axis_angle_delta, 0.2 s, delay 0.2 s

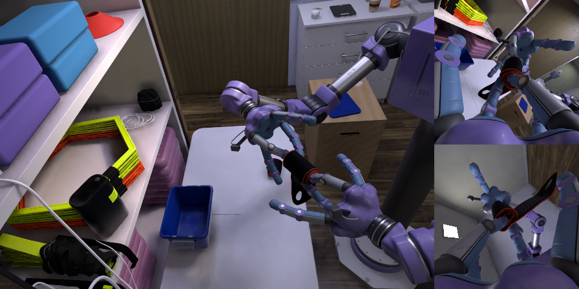R 684 -84 546, 0 98 -22, -98 -4 -20, 3, tips 0 -9 182, 128 0 170, 1 13 182, -129 0 171. L 705 -3 532, 0 -99 -14, 0 -14 99, 2, tips 0 8 182, 115 0 177, 5 -14 184, -116 0 177. Camera 1078 303 1140, -30 -66 -69, -83 54 -15

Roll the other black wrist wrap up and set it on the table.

right position: 0.3 -0.1 0.1; gripper: 0.0; thumb: 0.0 1.3 -0.7; index: -1.3 0.0 0.7; middle: -0.1 -1.9 -1.0; ring: 0.1 0.0 0.1
left position: 0.0 0.0 0.0; gripper: 0.0; thumb: 0.0 -1.3 -0.7; index: 0.0 0.0 0.0; middle: -0.5 2.1 -1.1
